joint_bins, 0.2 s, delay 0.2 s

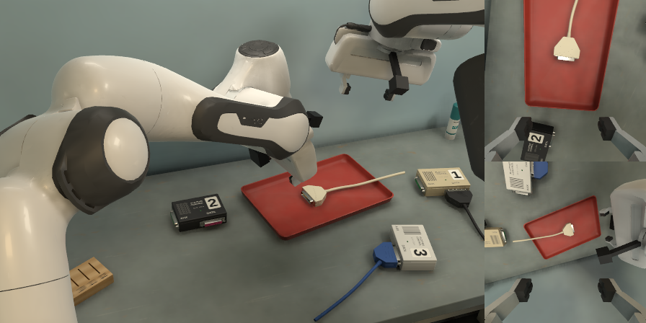R joints 24 -16 -21 127 7 63 -167, 548 -318 278, 6 21 -98, 22 95 21, 80. L joints 7 39 45 93 -25 48 -200, 567 -154 125, 4 -24 -97, -98 -21 1, 80. Camera -302 307 855, 74 -32 -59, -38 -93 3

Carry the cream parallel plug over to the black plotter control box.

122 131 128 127 137 128 164 255 145 149 123 99 123 136 122 255
